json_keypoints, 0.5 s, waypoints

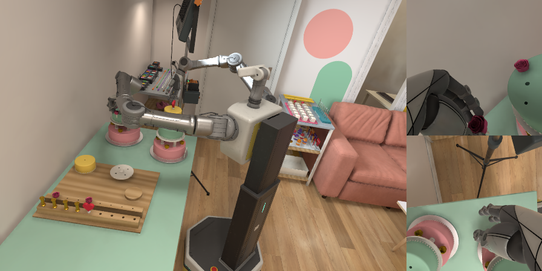R 734 25 341, 8 91 -41, -4 -41 -91, 45, tips 26 88 116, 35 145 115, 6 155 121, -23 146 116. L 736 384 268, 3 2 -100, -86 -51 -4, 22, tips 15 -31 134, 26 -69 135, 7 -69 135, -11 -47 60. Base. Camera -584 1141 1027, 55 -67 -50, -71 -69 15
{"right": {"points": [724.5, -84.0, 390.8, 735.4, 38.3, 371.2, 733.0, 11.6, 311.7], "thumb": [26.3, 88.1, 116.4], "index": [35.1, 144.5, 115.0], "middle": [5.6, 154.6, 121.1], "ring": [-23.1, 146.0, 116.0]}, "left": {"points": [732.5, 381.7, 388.0, 718.4, 373.6, 267.3, 754.6, 394.9, 268.9], "thumb": [15.4, -31.0, 133.8], "index": [26.1, -68.9, 135.1], "middle": [7.0, -69.3, 134.9], "ring": [-10.8, -46.7, 60.3]}, "base": [0.0, 0.0, 0.000]}

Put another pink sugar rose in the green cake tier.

{"right": {"points": [724.5, -84.7, 390.8, 735.3, 37.6, 371.1, 732.9, 11.0, 311.8], "thumb": [26.3, 89.0, 116.2], "middle": [5.6, 154.8, 121.0], "ring": [-23.1, 145.9, 116.1]}, "left": {"points": [854.7, 236.2, 403.0, 846.7, 234.0, 282.6, 872.9, 241.6, 283.8], "thumb": [15.8, -42.1, 131.0], "index": [25.3, -63.4, 133.7], "middle": [6.8, -64.5, 133.2], "ring": [-10.8, -46.0, 60.6]}}
